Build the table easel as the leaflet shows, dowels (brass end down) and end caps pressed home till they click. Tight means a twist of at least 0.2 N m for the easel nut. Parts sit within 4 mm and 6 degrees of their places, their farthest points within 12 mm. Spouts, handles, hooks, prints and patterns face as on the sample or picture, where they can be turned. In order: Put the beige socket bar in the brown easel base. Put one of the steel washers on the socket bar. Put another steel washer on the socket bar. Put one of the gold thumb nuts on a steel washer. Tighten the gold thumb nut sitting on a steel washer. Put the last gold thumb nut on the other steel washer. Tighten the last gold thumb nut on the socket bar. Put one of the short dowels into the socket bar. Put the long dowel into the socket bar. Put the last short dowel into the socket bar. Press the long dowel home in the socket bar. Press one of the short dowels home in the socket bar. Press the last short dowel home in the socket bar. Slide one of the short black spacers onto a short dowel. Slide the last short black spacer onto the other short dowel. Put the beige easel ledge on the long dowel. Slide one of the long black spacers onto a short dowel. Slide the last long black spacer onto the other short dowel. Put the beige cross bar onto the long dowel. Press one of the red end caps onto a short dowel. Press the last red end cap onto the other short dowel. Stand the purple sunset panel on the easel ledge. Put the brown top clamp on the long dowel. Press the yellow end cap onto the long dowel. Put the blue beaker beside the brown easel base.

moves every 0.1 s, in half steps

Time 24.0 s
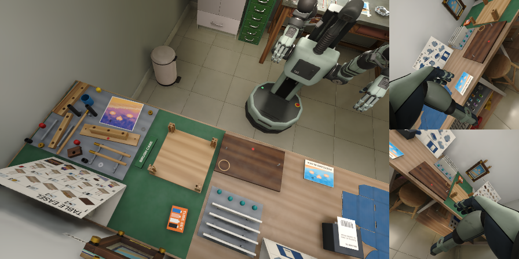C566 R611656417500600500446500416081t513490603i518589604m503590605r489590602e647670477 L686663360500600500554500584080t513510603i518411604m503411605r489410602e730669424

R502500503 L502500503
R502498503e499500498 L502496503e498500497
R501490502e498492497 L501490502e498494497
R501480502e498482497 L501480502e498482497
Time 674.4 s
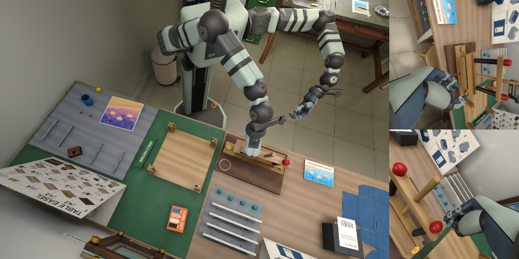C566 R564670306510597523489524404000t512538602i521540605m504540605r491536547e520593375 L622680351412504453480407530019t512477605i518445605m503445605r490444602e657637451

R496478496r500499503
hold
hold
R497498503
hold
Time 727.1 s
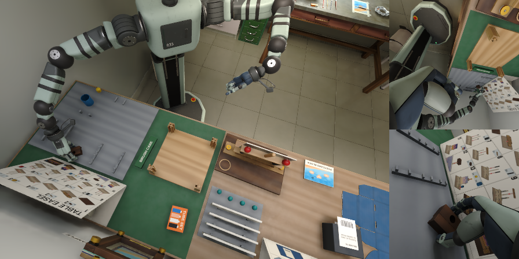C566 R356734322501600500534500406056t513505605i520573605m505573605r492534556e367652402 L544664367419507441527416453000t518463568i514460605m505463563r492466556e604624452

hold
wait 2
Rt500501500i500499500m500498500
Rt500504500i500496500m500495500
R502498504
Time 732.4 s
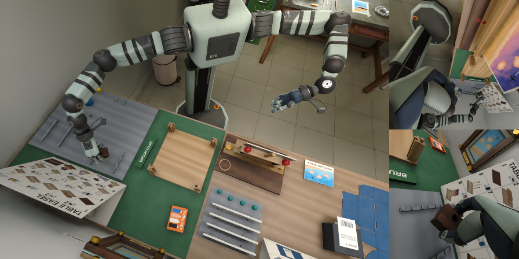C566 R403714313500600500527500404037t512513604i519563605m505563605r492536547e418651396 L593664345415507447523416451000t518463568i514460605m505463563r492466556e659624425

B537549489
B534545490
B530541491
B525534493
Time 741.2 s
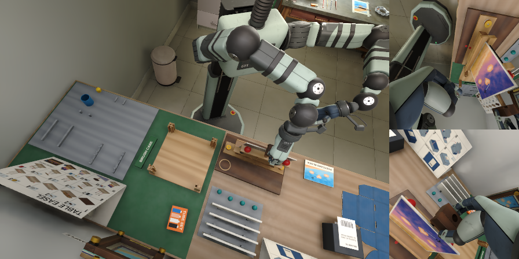C566 R583661299509597524466526410037t513513604i520563605m505563605r492536547e539591356 L622664330413507451521416450000t518463568i514460605m505463563r492466556e691624408

hold
hold
R498502503
R498506506
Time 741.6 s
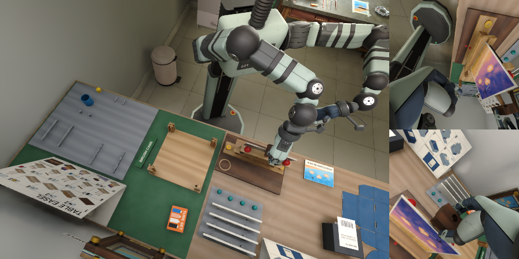C566 R583661299509597523466525409037t513513604i520563605m505563605r492536547e539591356 L622664330413507451521416450000t518463568i514460605m505463563r492466556e691624408

R500514507
R500520507
R501522508
R500520507
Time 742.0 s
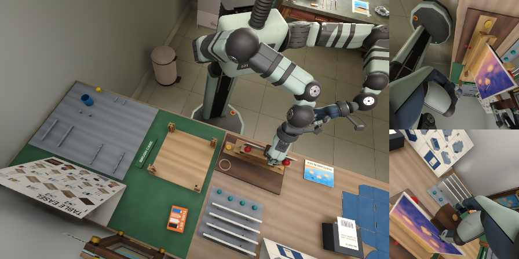C566 R583665300509597523466525409037t513513604i520563605m505563606r492536547e539592355 L622664330413507451521416450000t518463568i514460605m505463563r492466556e691624408

R500516507
R498510506
hold
hold
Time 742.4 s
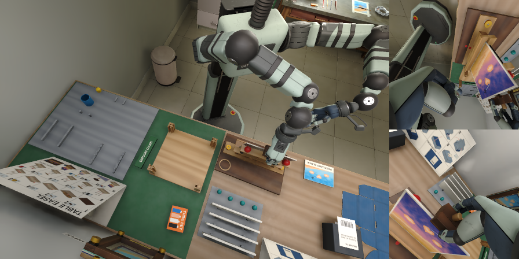C566 R583668301509597523466525409037t513513604i520563605m505563605r492536547e539592354 L622664330413507451521416450000t518463568i514460605m505463563r492466556e691624408

R498500503
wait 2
R496500502
R496504502
R498506503500500503500
R498506503
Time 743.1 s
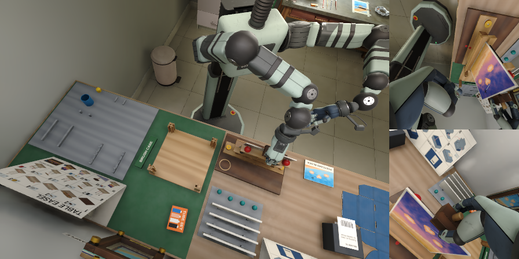C566 R583669301508597524466525409037t513513604i520563605m505563605r492536547e539593354 L622664330413507451521416450000t518463568i514460605m505463563r492466556e691624408

R498506503
R498508503t500529492m500485494
R498506503
R498504503
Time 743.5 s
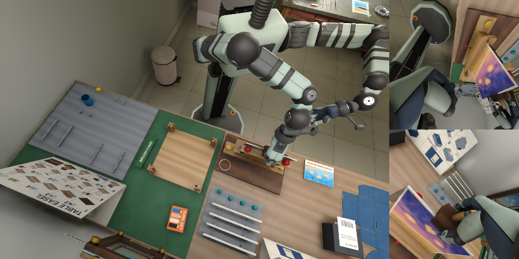C566 R584670301508597524466525409037t512513604i520563605m505563605r492536547e540594353 L622664330413507451521416450000t518463568i514460605m505463563r492466556e691624408

hold
R498502503
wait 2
Rt501515498i499492499m500492498
Rt501500500i500499500m500499500
Rt500499500i500501500m500501500
hold
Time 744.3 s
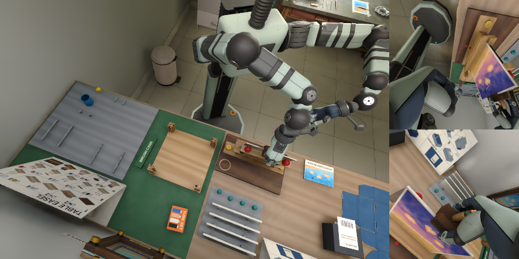C566 R584671301508597524465525409040t512511604i520563606m505564605r492536547e540594353 L622664330413507451521416450000t518463568i514460605m505463563r492466556e691624408

Rt499500500i500501500m500501500
R496500502i500501500m500501500
Rt500496500i500505500m500505500
Rt501493500i500508500m500509500r500499504
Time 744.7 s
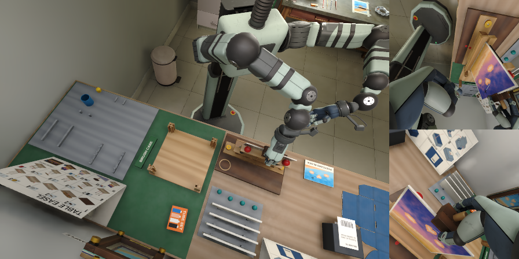C566 R584671301508597524466525409043t512510604i520566606m505566605r492536547e540594353 L622664330413507451521416450000t518463568i514460605m505463563r492466556e691624408

Rt501494500m500507500r500498505
Rt501498500r500498506
Rr500499505
Rt500501500
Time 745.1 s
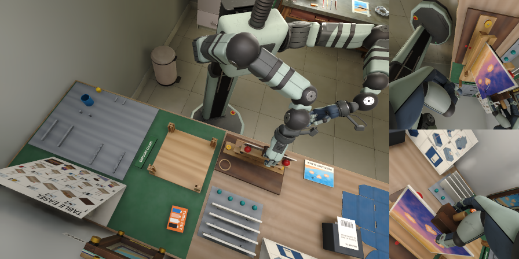C566 R584671301508597524466525409055t513505604i520572606m505573605r492534553e540594353 L622664330413507451521416450000t518463568i514460605m505463563r492466556e691624408

R497494500t500501500r500500502
R497488500
R495476496r500500501
R495464494
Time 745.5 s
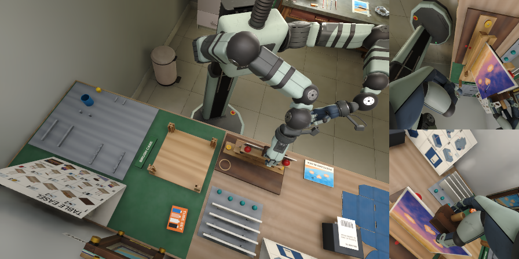C566 R583669301508597524466525409054t513506604i520572606m505573605r492534555e540593354 L622664330413507451521416450000t518463568i514460605m505463563r492466556e691624408

R493454492
R494448495
R495448496
R497448500
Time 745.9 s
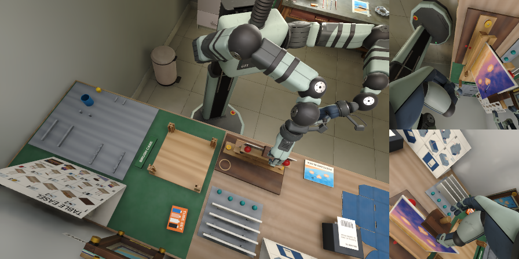C566 R583660299508597524466525409054t513506604i520572606m505573605r492534556e541590357 L622664330413507451521416450000t518463568i514460605m505463563r492466556e691624408

R496456502
R496468502
R496482502
hold
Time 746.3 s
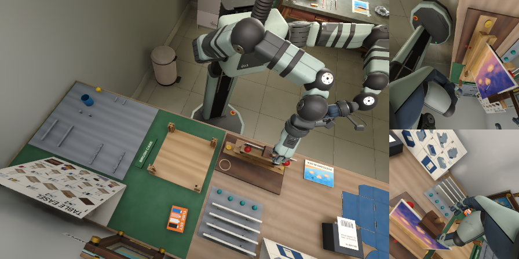C566 R583652299508597523466525409054t513506604i520572606m505573605r492534556e542588360 L622664330413507451521416450000t518463568i514460605m505463563r492466556e691624408

R496498502
hold
hold
B496500495
B483502482
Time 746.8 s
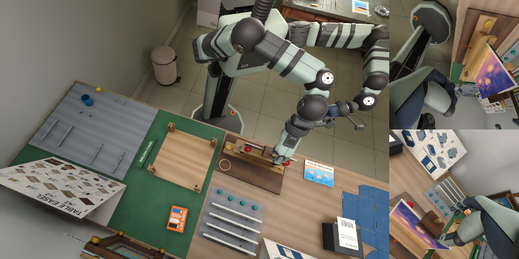C566 R582651299508597524465525410054t513506604i520572606m505573605r492534556e542588361 L622664330413507451521416450000t518463568i514460605m505463563r492466556e690624407

B468504466
B457506456
B457505456
B466504465
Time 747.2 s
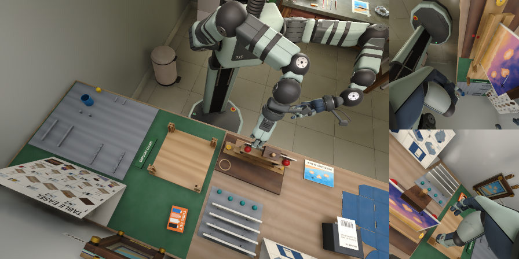C566 R564651315510597522455524414054t513506604i520572606m505573605r492534556e531587380 L607663341408507461515416448000t518463568i514460605m505463563r492466556e685624410

B482502481
hold
hold
hold
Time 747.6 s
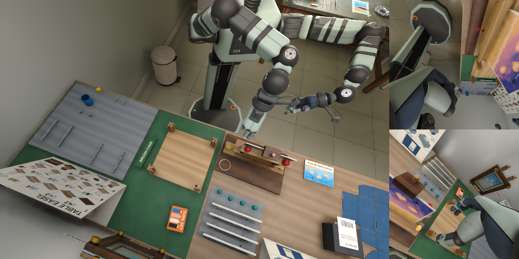C566 R561652318511597522452525416054t513506604i520572606m505573605r492534556e530589385 L604664343407507464514416447000t518463568i514460605m505463563r492466556e683624410

hold
hold
R495492513
hold
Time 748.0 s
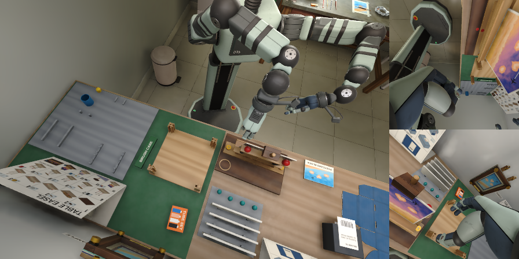C566 R560651320511597522452524416054t513506604i520572606m505573605r492534556e529588385 L603664344407507464514416448000t518463568i514460605m505463563r492466556e683624410

hold
hold
hold
hold
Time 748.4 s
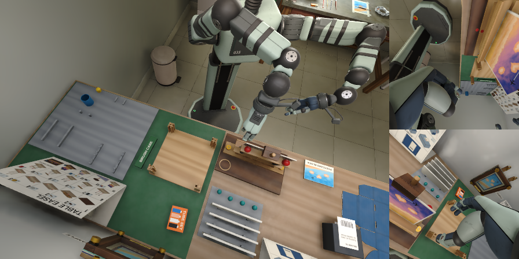C566 R561652318511597522452525416054t513506604i520572606m505573605r492534556e530588385 L604664343407507465514416447000t518463568i514460605m505463563r492466556e683624410

Re511492513
Re521486525
Re524486527
Re522488523
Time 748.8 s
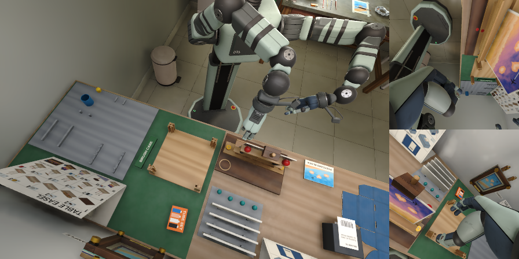C566 R560651319511597522452525416054t513506604i520572606m505573605r492534556e533585390 L604664344407507464514416447000t518463568i514460605m505463563r492466556e683624410

Re522490523
Re523492521
Re525494520
Re525496520
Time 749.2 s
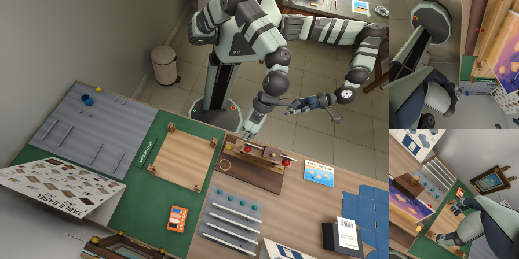C566 R560651319511597522452525416054t513506604i520572606m505573605r492534556e537583395 L604664343407507464514416447000t518463568i514460605m505463563r492466556e683624410

R490502506t500504500i500497500m500496500
R476506507500502500500t500505500i500496500m500495500
R451512510498504499500t500505500i500496500m500495500e483490507
R425520517497506501500t500505500i500495500m500495500
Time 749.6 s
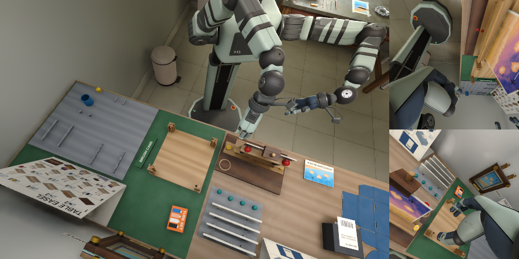C566 R556653320511597522451524416047t513510605i520569606m505568605r492534556e537581398 L604664343407507464514416447000t518463568i514460605m505463563r492466556e683624410

R406524523497506501500t500501500i500499500m500499500
R398528525499506502500t500507499i500496499m500496499r500500499
R396530524499508502500t499500500i500498500m500498500r499500500
R398530525498508504500t500502500m500498500r499500500
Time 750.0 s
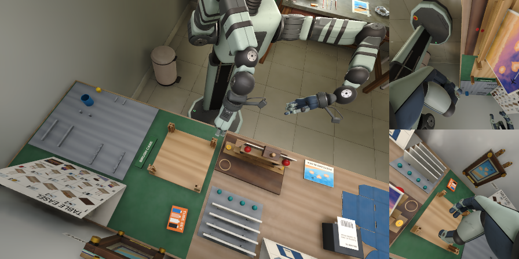C566 R535659324511597520447523419038t513514604i520565605m505565605r492534555e527577401 L604664344407507464514416447000t518463568i514460605m505463563r492466556e683624410

R398528525496508503500t501512499i499493500m500494499r500500499
R398528525496508503500t500501500i500499500m500501500r501500500
R396530524498508504500m500501500
R396530524498508504500r500500501e463500496
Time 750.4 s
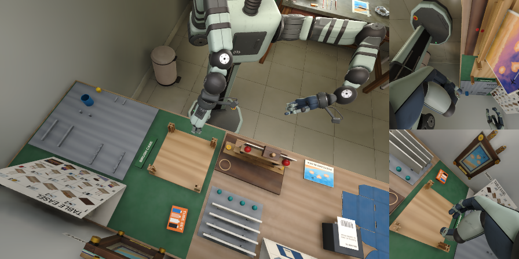C566 R514665328510598517442520421033t513517604i520563605m505564605r492534555e517575402 L604664343407507464514416447000t518463568i514460605m505463563r492466556e683624410

R396530524497508501500i500502500e463502496
R398528525497508501500t500498500e457504495
R399528528498508504500t500499500
R401530533498508504500
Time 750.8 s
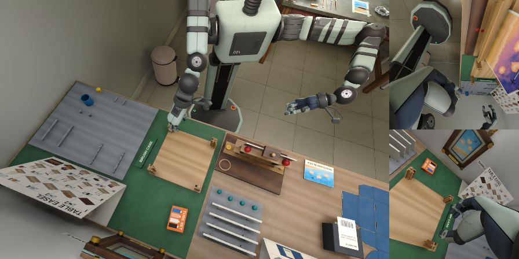C566 R492671333510598515437518425038t513514604i520565605m505564605r492534556e508575402 L604664343407507464514416447000t518463568i514460605m505463563r492466556e683624410

R402532536498508504500
R404532539496508503500
R405532542496508503500
R407532543499508502500
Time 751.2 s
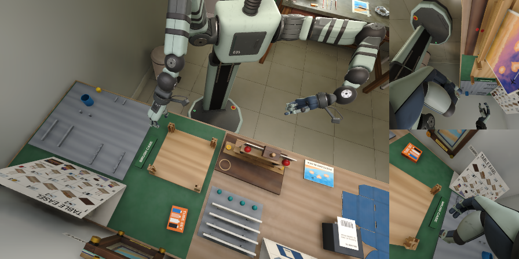C566 R472678341509599512432515428038t513514604i520565605m505564605r492534556e497577403 L604664343407507464514416447000t518463568i514460605m505463563r492466556e683624410

R408530544499508502500
R407530543496508503500
R408532544496508503500e465518493
R409532547498510504500e488518476
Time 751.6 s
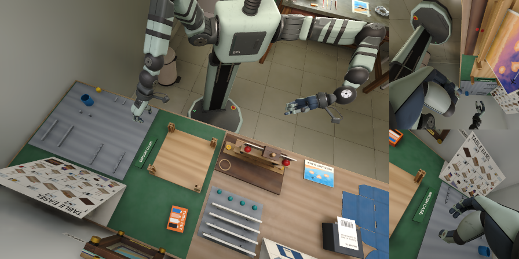C566 R452685350509599510428513432038t513514604i520565605m505564605r492534556e486580404 L603664343407507464514416447000t518463568i514460605m505463563r492466556e683624410

R412530550498510504500e492520468
R417530553496508503500e475522482
R420530557496508503500e467526485
R419530559498508504500e458530494
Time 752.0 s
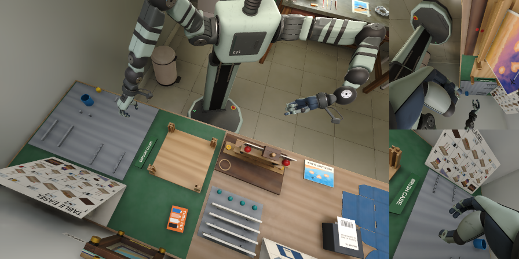C566 R434692360507599508423511437038t513514604i520565605m505564605r492534556e482585400 L604664343407507464514416447000t518463568i514460605m505463563r492466556e683624410

R417530558498508504500e449532502
R420532557496508503500e453538495
R419532559496510503500e452540497
R422532561498510504500
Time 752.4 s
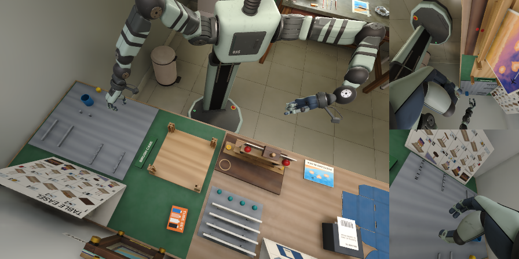C566 R416699372506600506419508441038t513514604i520565605m505564605r492534556e471592400 L603664343407507464514416447000t518463568i514460605m505463563r492466556e683624410

R429530562496508503500
R434530569496508503500e452540518
R437528571496508503500e460544508
R437528571498508504500
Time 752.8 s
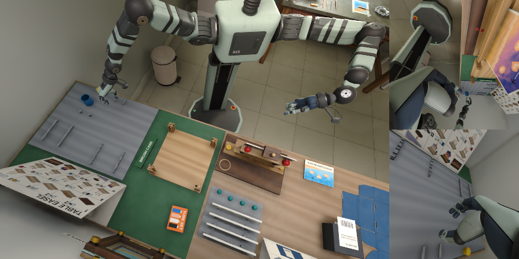C566 R402705386504600504416506446038t513514604i520565605m505564605r492534556e461601403 L603664344407507464514416447000t518463568i514460605m505463563r492466556e683624410

R438528569499508502500
R437530571499508502500
R436530573496508503500e458558523
R436530573496508503500e463560523
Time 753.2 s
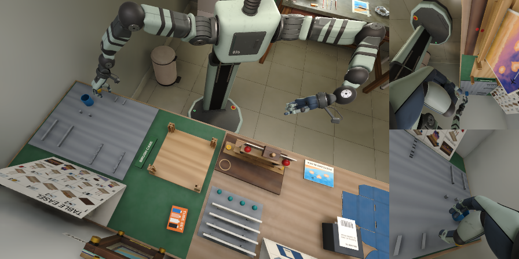C566 R388712400503600502413504451038t513514604i520565605m505564605r492534556e452611409 L603664343407507464514416447000t518463568i514460605m505463563r492466556e683624410

R437528571498508504500
R438528569498508504500
R441528568496508503500
R445526566496508503500e473572538
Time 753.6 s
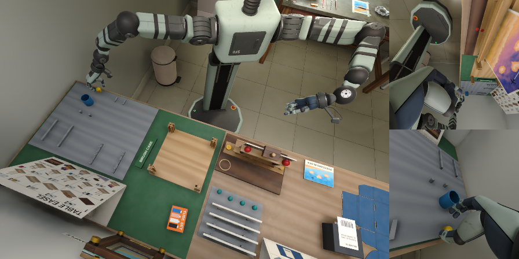C566 R374718414502600501410502456038t513514604i520565605m505564605r492534556e444625418 L603664343407507464514416447000t518463568i514460605m505463563r492466556e683624410

R454522552498506504500
R469514538
R482506520499502502500
R494500511
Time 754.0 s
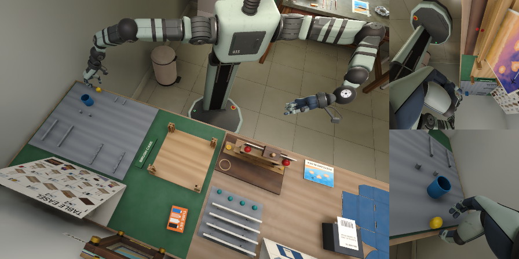C566 R367722422501600500409501459038t513514604i520565605m505564605r492534556e441635423 L603664343407507464514416447000t518463568i514460605m505463563r492466556e683624410

hold
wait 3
R502498501
hold
R504496502
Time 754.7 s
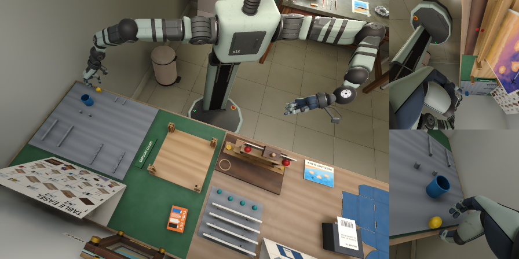C566 R366722423501600500409500459038t513514604i520565605m505564605r492534556e441635423 L603664343407507464514416447000t518463568i514460605m505463563r492466556e683624410

hold
hold
hold
R500508500
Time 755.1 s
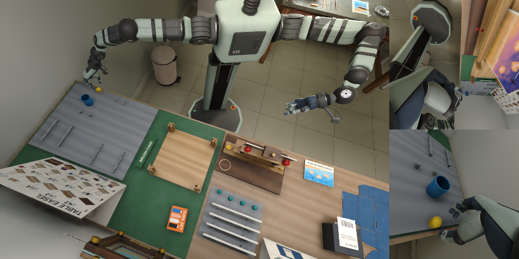C566 R367722423501600500409500459038t513514604i520565605m505564605r492534556e441635423 L603664343407507464514416447000t518463568i514460605m505463563r492466556e683624410

R499520497
R498534495
R498542492
R498542495
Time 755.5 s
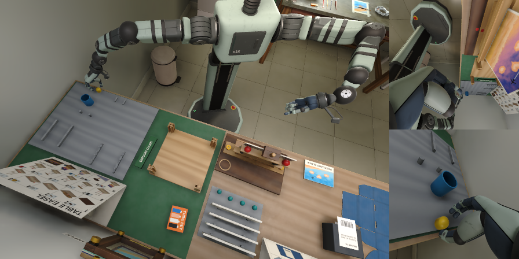C566 R366730421501600500409501459038t513514604i520565605m505564605r492534556e441639425 L603664343407507464514416447000t518463568i514460605m505463563r492466556e683624410

R499532497
R502520501
R502510501
R502504501
